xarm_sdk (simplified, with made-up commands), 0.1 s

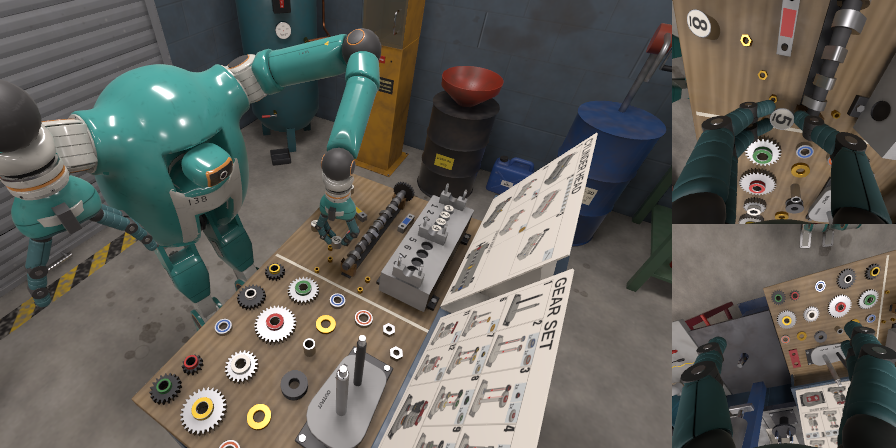R 418 -319 1206, 0 1 -100, 0 100 1, 126, tips 0 -75 146, 12 74 147, -12 74 147. L 439 165 911, 0 1 -100, 94 35 0, 20, tips 0 19 145, 12 -17 146, -12 -19 147. Base. Camera 901 -341 1629, -49 53 -70, 73 69 1
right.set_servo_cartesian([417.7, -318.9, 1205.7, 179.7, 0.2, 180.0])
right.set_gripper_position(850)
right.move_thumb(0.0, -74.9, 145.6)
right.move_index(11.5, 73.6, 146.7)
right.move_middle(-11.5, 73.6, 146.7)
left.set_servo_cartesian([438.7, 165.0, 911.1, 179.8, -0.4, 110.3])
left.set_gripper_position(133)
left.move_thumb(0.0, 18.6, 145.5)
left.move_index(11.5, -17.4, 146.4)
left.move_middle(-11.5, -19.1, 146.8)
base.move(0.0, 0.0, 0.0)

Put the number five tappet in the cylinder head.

right.set_servo_cartesian([418.2, -318.8, 1204.3, 179.7, 0.0, 180.0])
left.set_servo_cartesian([484.6, 202.1, 925.7, 179.8, -0.5, 110.3])
left.set_gripper_position(33)
left.move_thumb(0.0, 12.0, 143.1)
left.move_index(11.5, -12.1, 144.8)
left.move_middle(-11.5, -12.1, 144.8)
base.move(-0.1, 0.2, 0.0)
